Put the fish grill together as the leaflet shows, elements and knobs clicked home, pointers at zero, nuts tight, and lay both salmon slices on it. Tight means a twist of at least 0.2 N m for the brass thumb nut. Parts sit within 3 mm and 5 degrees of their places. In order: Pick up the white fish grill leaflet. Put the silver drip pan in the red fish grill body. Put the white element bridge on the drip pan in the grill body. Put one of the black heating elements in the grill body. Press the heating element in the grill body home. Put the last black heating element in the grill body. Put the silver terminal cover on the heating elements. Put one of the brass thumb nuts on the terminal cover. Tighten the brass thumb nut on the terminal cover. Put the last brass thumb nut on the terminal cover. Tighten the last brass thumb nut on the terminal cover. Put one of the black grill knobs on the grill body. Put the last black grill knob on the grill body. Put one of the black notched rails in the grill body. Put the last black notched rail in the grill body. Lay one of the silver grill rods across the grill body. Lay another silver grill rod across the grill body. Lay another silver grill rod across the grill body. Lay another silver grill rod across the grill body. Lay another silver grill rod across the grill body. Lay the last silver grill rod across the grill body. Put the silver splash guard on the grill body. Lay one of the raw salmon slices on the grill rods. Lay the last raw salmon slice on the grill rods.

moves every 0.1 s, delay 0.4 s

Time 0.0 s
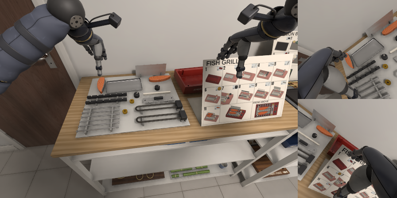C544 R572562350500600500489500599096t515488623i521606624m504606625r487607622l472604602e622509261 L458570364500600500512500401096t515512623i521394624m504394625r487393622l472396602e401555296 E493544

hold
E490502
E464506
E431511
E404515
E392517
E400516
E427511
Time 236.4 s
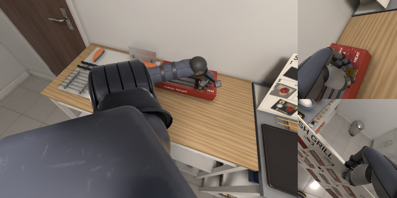C556 R619581169481598508589521460000t515539624i521554625m504550626r488546621l473550609e554507116 L575644362500600500414500449016t519469624i524437626m506438624r490459557l479459552e475610343 E573556

R500499501 L499500501m501510496
hold
L500500501500504500500
L499500500500516501500
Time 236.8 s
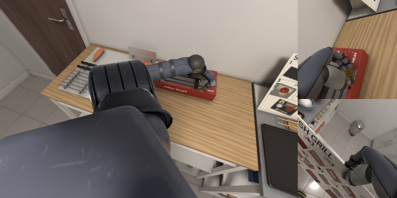C556 R619581169481598509589521460000t515539624i521554625m504550626r488546621l473550609e553507116 L575644362500600500410500456015t519469624i524439625m505438625r490458556l478458551e474609344 E573556

L499500501500523500500t494480493
L499500501500516500500
Lt491481492
hold
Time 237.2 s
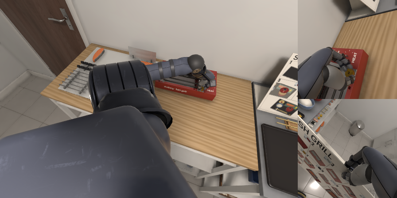C556 R619581169481598509589521460000t515539624i521554625m504550626r488546621l473550609e553507116 L575644362500600500409500457016t518469624i523439625m506437625r490457556l478458551e473609345 E573556

Lt489481492i499510496m500509496
L499500501499496500500t494488496i499507497m500506497
L499500501499483500500t498497500i500502500m500502500
L499500500500476500500t500501500i500499500m500499500
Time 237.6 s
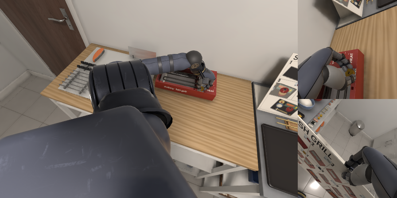C556 R619581169481598509589521460000t515539624i521554625m504550626r488546621l473550609e553507116 L575644361500600500402500478015t521468624i523438625m506438625r490457556l478458551e472603348 E573556

L500500500501485500500t500502500i500498500m500498500
L500500501500495500500t501503500i499496500m500497500
Lt500505500i499493500m500495500r500500501l500500501
Lt497506500m500494500r500502504l500501503
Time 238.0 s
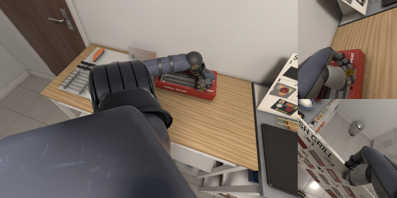C556 R619581169481598509589521460000t515539624i521554625m504550626r488546621l473550609e553507116 L575644362500600500406500467016t520469624i524438625m506437625r490457556l478458551e473606347 E573556

Lt496504500i500496500r500503505l501503504
L500500499t496502500i501498500m500498500r500502506l501502505
Ll500501503
Ll500500502
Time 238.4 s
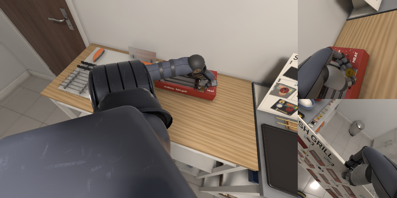C556 R619581169481598509589521460000t515539624i521554625m504550626r488546621l473550609e553507116 L575644362500600500412500453024t520472624i523433625m506433626r490457556l478458551e474609344 E573556

Lt499501500r500500502l500500502
Lr500500502
Lr500500502l501500502
L499498500r500500502
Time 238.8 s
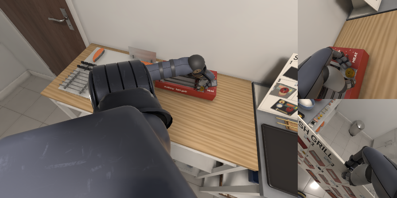C556 R619581169481598509589521460000t515539624i521554625m504550626r488546621l473550609e553507116 L575644362500600500411500454032t516476624i524429625m506429625r490460562l479461556e474609344 E573556

L499495500l500500501
L500491500t500504500i500497500m500497500l500500501
L499485501
L495480502
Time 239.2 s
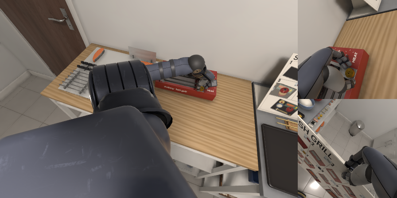C556 R619581169481598509589521460000t515539624i521554625m504550626r488546621l473550609e553507116 L575644362500600500411500454033t515477624i524429625m506429625r490460565l479461558e474609344 E573556

L487475506500501500500
L476476511
L465488517500501500500e469489497
L457500521500501500500e462495488
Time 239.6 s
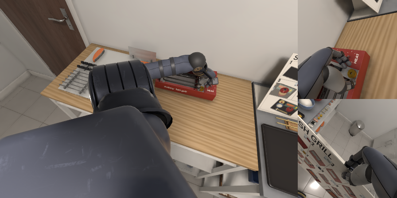C556 R619581169481598509589521460000t515539624i521554625m504550626r488546621l473550609e553507116 L574639362500600500411500454039t515480624i524426625m506426626r490460566l479461560e473606346 E573556

Rt499515494i500491496m500495497r500499500 L453506523500502500500e461497482
L453508523
L454509523500501501500
L454509522500501501500
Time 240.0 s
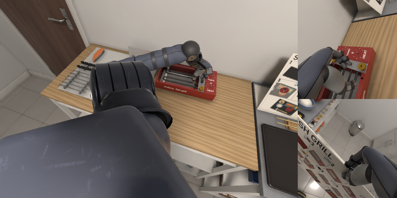C556 R619582169481598509589521460000t515539624i521554625m504550626r488546621l473550609e553507116 L565631366500600500411500455040t515481624i524426625m506426626r490460566l479461560e465602347 E573556

L454508522
L454509523500501500500
L454509523500502500500
L454509522
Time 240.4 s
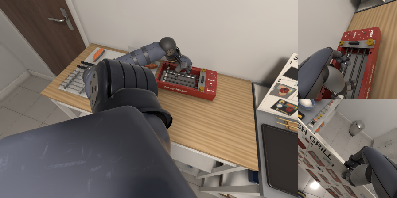C556 R619581169481598509589521460000t515539624i521553625m504550626r487547622l473550609e554507116 L544635376501600500410500457040t515481624i524426625m506426626r490460566l479461560e449601338 E573556

L455508522500501501500
Ri499492497r501498498 L454508523500501501500
L454509523500501500500
L454509522500502500500
